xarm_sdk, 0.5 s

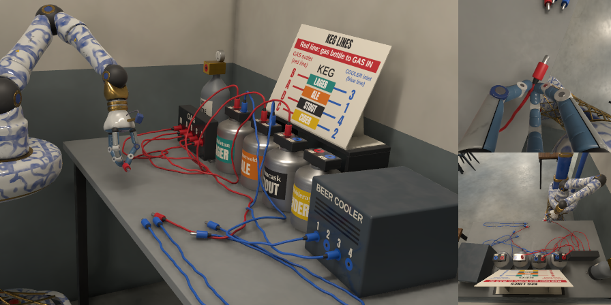R 364 -165 855, -4 -40 -92, -99 12 -1, 3, tips 0 -14 147, 4 5 147, -7 5 146. Base. Camera -151 -1742 1478, 46 83 -33, 88 -46 6
arm.set_servo_cartesian([364.5, -165.4, 854.9, -179.5, -23.7, -96.9])
arm.set_gripper_position(21)
arm.move_thumb(0.0, -13.5, 147.5)
arm.move_index(3.7, 5.2, 147.3)
arm.move_middle(-7.5, 5.5, 145.7)
base.move(0.0, 0.0, 0.0)

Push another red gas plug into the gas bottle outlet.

arm.set_servo_cartesian([363.6, -165.5, 904.3, -179.5, -23.7, -97.0])
arm.set_gripper_position(0)
arm.move_thumb(0.0, -7.1, 144.4)
arm.move_index(-1.4, -0.8, 143.4)
arm.move_middle(-4.3, 2.3, 143.7)
base.move(-0.1, 0.3, 0.0)
